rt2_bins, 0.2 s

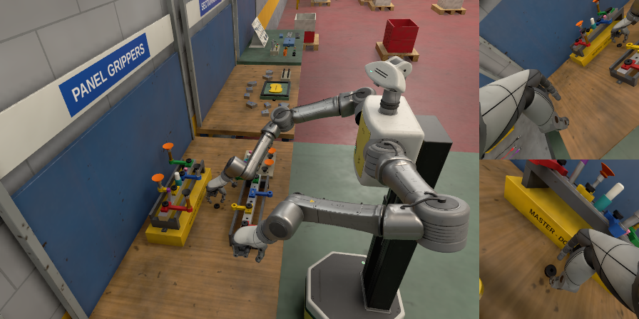R 763 39 46, 0 0 -100, 98 18 1, 25, tips 14 22 134, 16 80 136, 7 47 81, -11 43 71. L 503 551 333, 0 0 -100, -98 20 0, 26, tips 14 -21 134, 16 -80 136, 7 -47 80, -11 -44 71. Base. Camera 380 1150 1134, 18 -79 -58, -98 -18 -5

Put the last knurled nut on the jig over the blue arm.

0 128 127 127 128 128 128 195 128 128 128 128 128 128 128 128 128 128 128 128 128 128 128 128 128 128 190 128 128 128 128 128 128 128 128 128 128 128 128 128 128 128
